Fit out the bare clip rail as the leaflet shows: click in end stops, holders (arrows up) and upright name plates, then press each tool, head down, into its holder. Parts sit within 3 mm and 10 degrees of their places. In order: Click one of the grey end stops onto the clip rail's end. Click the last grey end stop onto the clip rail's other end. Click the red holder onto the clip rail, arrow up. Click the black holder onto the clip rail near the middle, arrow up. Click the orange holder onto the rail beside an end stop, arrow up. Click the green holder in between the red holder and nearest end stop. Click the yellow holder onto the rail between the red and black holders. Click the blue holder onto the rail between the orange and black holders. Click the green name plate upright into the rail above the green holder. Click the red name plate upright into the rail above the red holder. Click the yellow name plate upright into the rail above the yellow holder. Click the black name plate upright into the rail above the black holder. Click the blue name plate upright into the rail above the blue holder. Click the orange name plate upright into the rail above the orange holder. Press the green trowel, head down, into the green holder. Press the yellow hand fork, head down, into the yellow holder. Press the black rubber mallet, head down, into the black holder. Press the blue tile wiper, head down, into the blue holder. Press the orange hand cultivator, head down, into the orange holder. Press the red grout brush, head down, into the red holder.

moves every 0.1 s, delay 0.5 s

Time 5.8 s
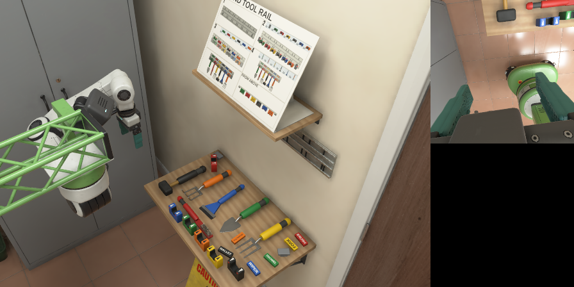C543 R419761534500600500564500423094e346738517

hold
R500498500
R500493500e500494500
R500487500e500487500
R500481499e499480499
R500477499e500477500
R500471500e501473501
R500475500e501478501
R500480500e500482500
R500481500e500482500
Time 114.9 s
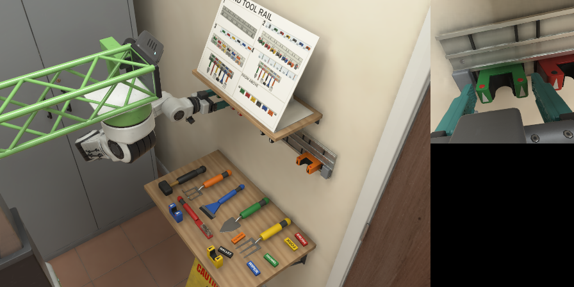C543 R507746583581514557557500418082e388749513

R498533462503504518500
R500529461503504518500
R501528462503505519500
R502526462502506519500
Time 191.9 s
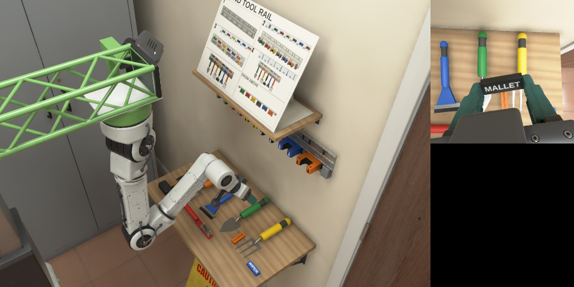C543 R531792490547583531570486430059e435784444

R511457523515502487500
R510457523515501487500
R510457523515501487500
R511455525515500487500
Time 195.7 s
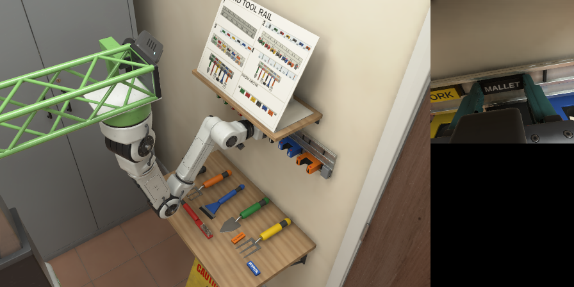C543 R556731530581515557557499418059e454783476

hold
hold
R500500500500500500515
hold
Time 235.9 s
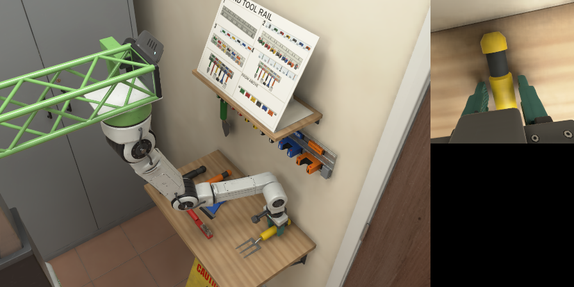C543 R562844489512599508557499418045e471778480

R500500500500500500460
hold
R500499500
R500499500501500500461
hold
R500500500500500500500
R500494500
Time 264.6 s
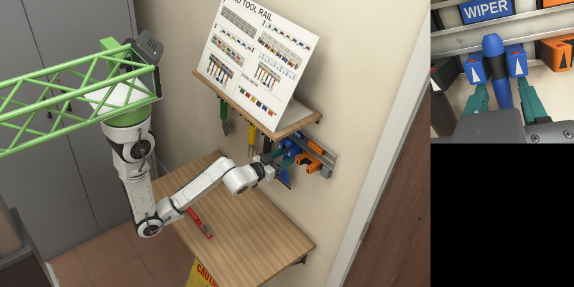C543 R567756508582501557557500418045e441786457

R458530515489500515500
R462533523489500515500
R465534528489500515500
R468534528488500516500
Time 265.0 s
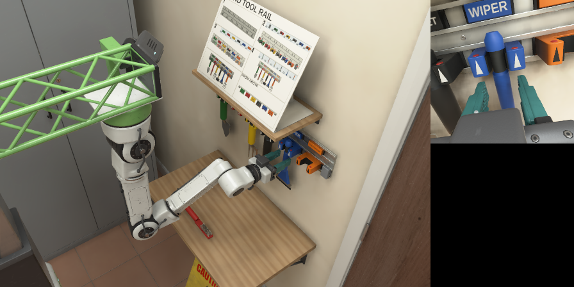C543 R562756505582502557557500418045e436785454

R470533528488500516500
R472532528488500516500
R472533528489500516500
R473533527489500516500
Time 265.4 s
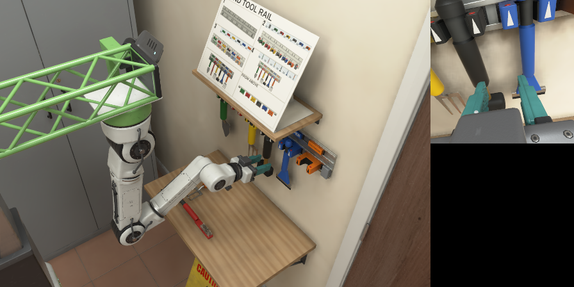C543 R544768510580526555557500418045e425784448

R474533527488499516500
R474533527488499516500
R475533527489500516500
R475534527489500516500
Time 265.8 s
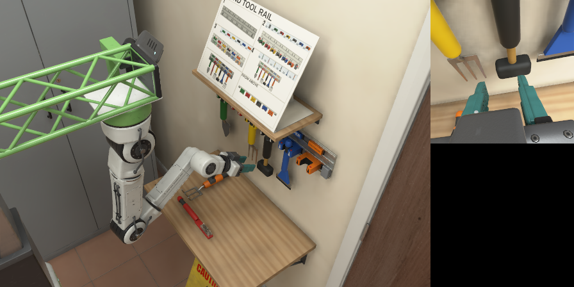C543 R532782522571552548557500418045e426784451

R476535527488500516500
R475536527488499516500
R476537528489499516500
R478540527489500516500
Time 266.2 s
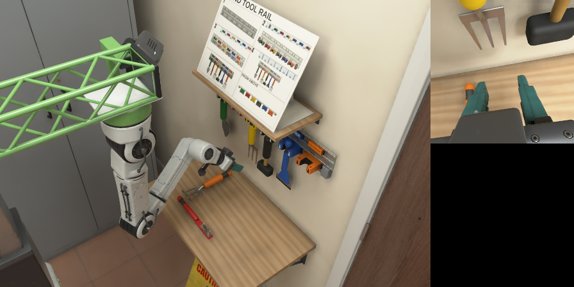C543 R520798535554576537557500418045e435786459

R480544525489500515500
R484542520491500513500
R491533512494499510500
R497521506497499506500
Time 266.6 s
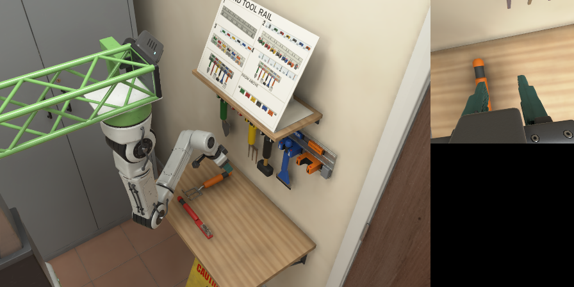C543 R511811546537589525557499418045e442785467

R500510502499500502500
hold
hold
R500507499
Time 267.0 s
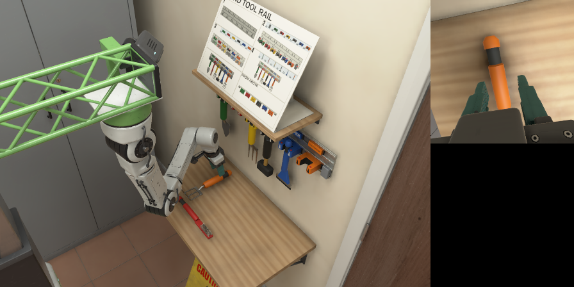C543 R503829556517598511557499418045e451783478

R501515499
R502520500
R502520501
R502516501
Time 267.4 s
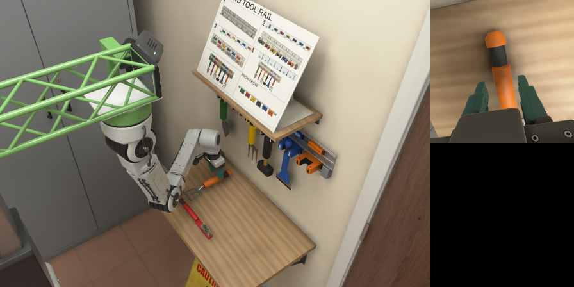C543 R502835558512599508558500418045e453782480

R501510501
hold
R500501500
R500500500
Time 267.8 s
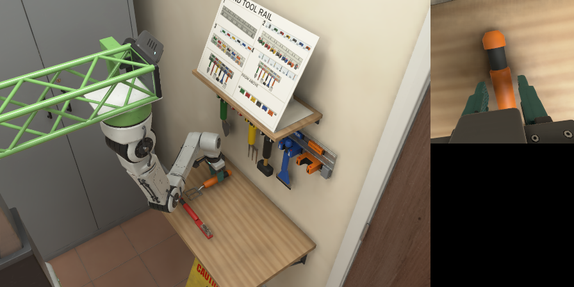C543 R503840558512599508558500418045e453782480

hold
hold
R500499500500499500460
R500499500500499500460
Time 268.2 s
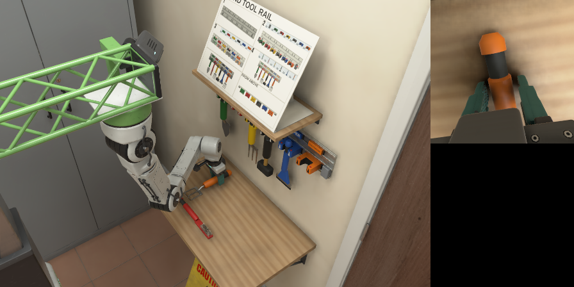C543 R503845558512599508558500418045e454782481

R500500500500500500460
hold
R500500500500500500460
R500499500500500500466
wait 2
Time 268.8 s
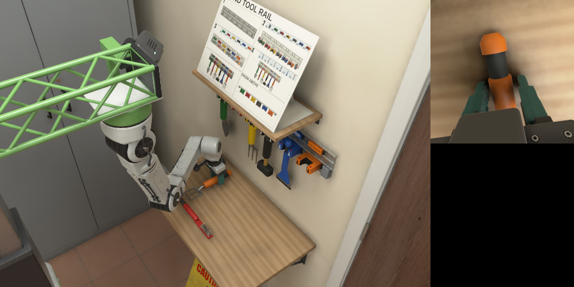C543 R503845558512599508558500419045e454782480

R499494499
R499484499
R497472493
R493462481
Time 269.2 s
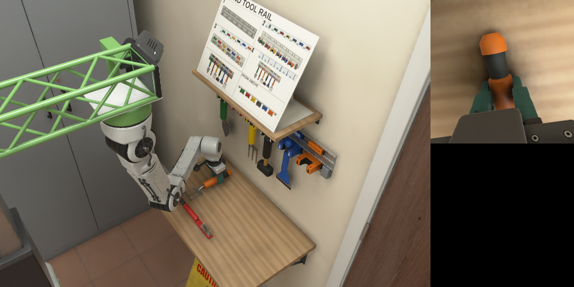C543 R503845558512599508558500419031e454782481

R494458470503500497500
R503458464507500491500
R512460462509500487500
R517462462510500485500
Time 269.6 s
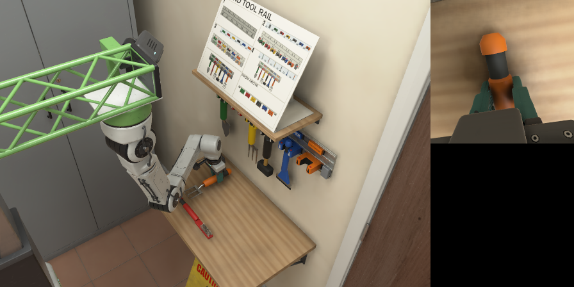C543 R503841558512599508558500419030e453782480

R521463462511501484500
R523464463512501484500
R525466464511500484500
R525467466511500484500
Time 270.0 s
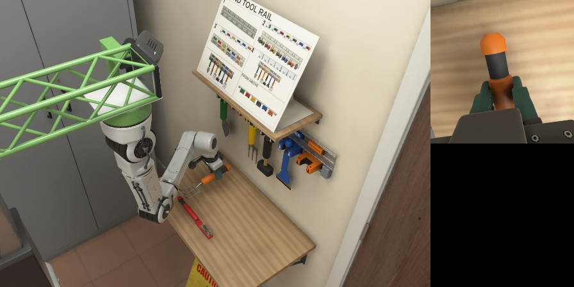C543 R502824545520597515558501419030e446785470

R525468467512500484500
R526468467512500484500
R527469467511501484500
R528469469511501484500
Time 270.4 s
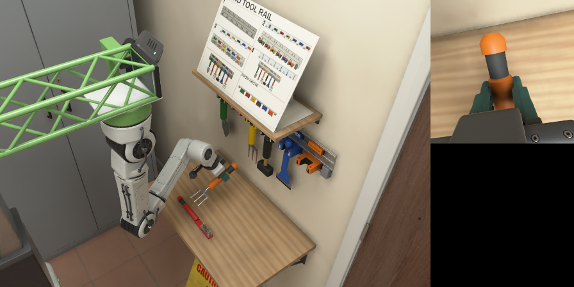C543 R511809530541586530558500419030e433785457

R528469469512500484500
R528469469512500485500
R529469468512500484500
R531469469512500484500
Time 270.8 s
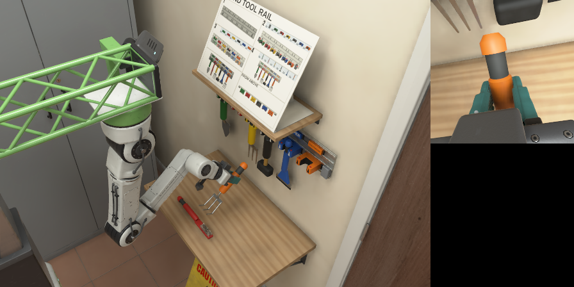C543 R521795515559568542558500419030e422783447

R533469469512500484500
R534468470511500484500
R536468470511501484500
R539468471512501485500
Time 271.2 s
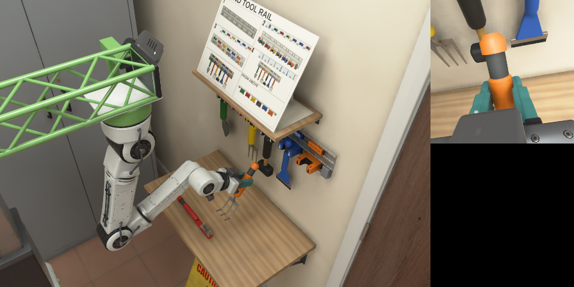C543 R533782502573545552558500419030e416781441

R543470476512500485500
R546472484511500485500
R542479494509500488500
R531489505505500493500
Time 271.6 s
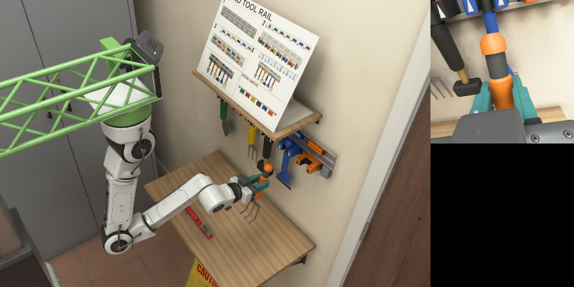C543 R547769489580518557558499419030e418781438

R517497509
R507500506501500500500
hold
hold
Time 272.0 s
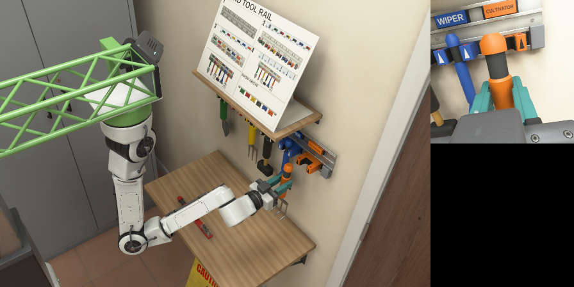C543 R565757480581491557558500418030e432783439

hold
hold
hold
R500500501
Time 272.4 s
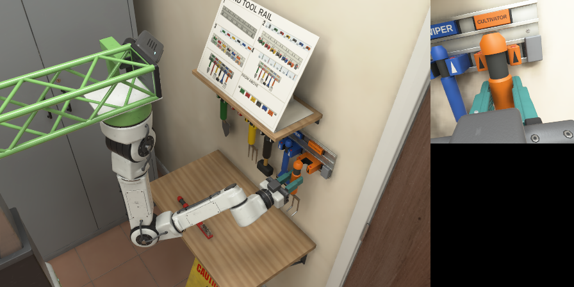C543 R572755482581486557558500418030e441785447

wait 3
R504499504
R510498508
R515498511
R517498512
R514499510
R510499507
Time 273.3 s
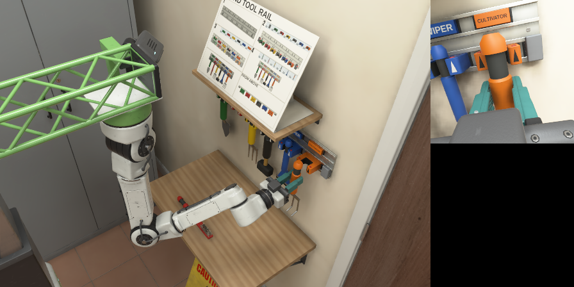C543 R572756482581486557558500418030e441785447

R507500504
R505499504
R503500503
hold
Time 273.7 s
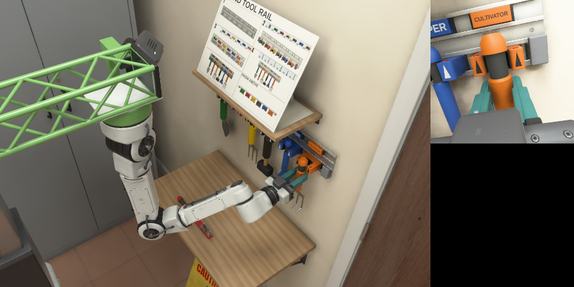C543 R577755486581486557558500418030e447785456

R501500502
R500500501
R500500500
hold
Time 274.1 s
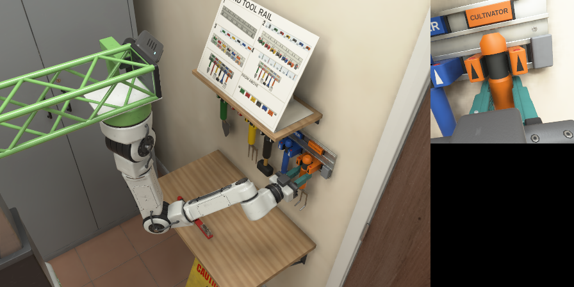C543 R580755488581486557558500418030e450785460

hold
R500500501500501500513
hold
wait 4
R500500499
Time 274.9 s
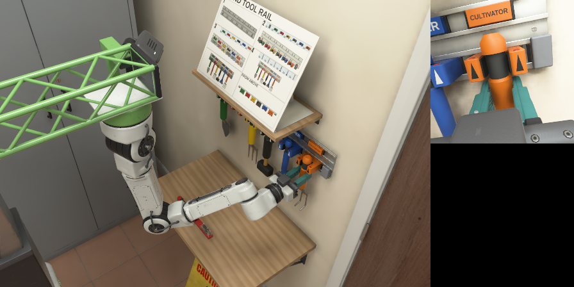C543 R580755488581486557557500418031e449785460

hold
R494500495
R484500488
R473502485496500500500
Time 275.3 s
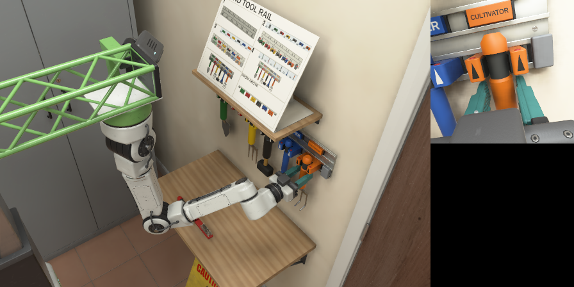C543 R580755488581486557557500418043e449785460

R464507486490500502500
R460513491485500503500
R460517498482500503500
R462520505481500503500
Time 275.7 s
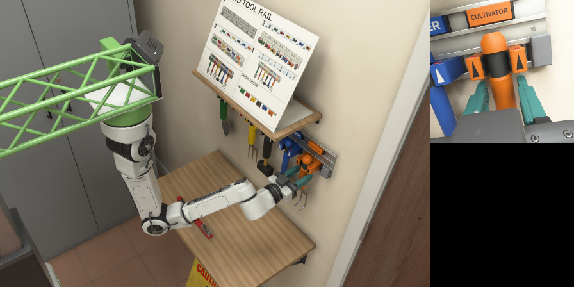C543 R577756486581486556557500418043e446785455

R464521508481499504500
R466521509481498504500
R467521510480498504500
R468521511480497504500
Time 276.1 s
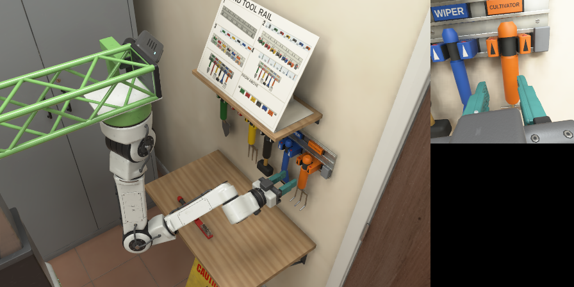C543 R563760482582498558557489419043e435784441

R469521511481496504500
R469521510482495504500
R469521510482495505500
R470520511481495505500
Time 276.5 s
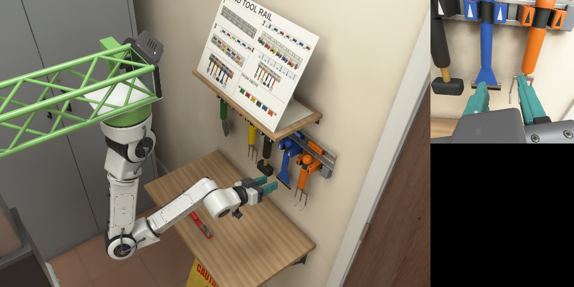C543 R548768486580518556559471425043e423780433

R471521511482494505500
R471521511482493505500
R471521510482492505500
R471521511483491506500
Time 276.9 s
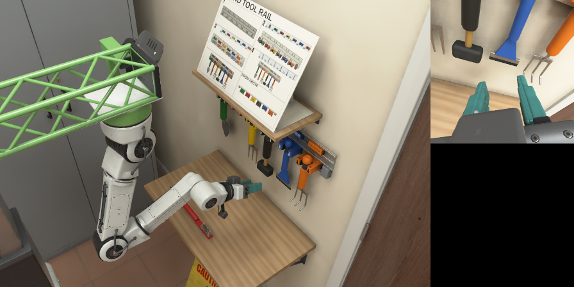C543 R535777490576538553565456439043e416777429

R471521511484491506500
R471521511484491506500
R471521510484491507500
R471521511484490507500
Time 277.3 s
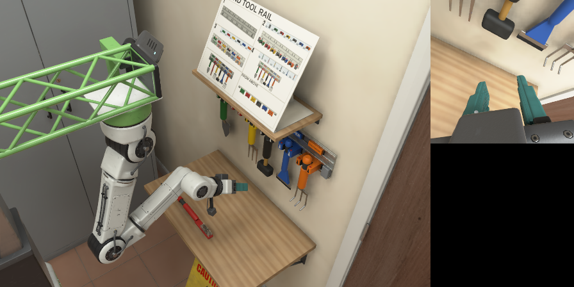C543 R523786495567557546574447458043e414776426

R471521511484489507500
R471522511485489508500
R471522511486489508500
R471523511486488508500
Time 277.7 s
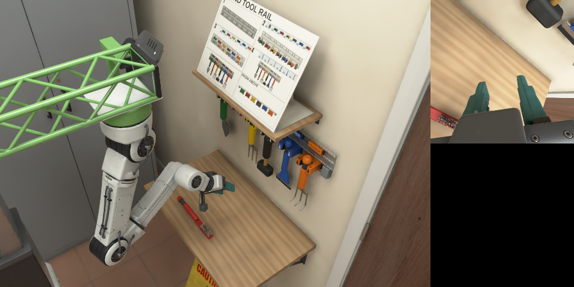C543 R511795500556573539582447481043e416776424

R471523511487488509500
R471524511488488509500
R471525511488487510500
R471526511488487510500
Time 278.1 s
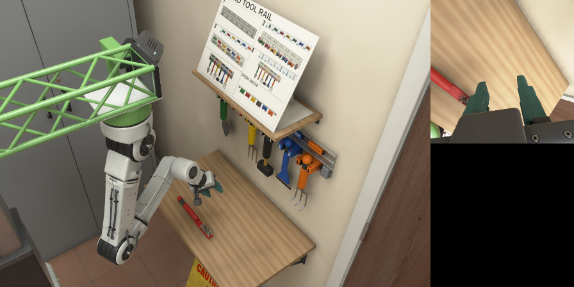C543 R497805505540587528589456508043e422778427

R471528511489487510500
R472530511490487510500
R474533510490487511500
R480532507491489510500
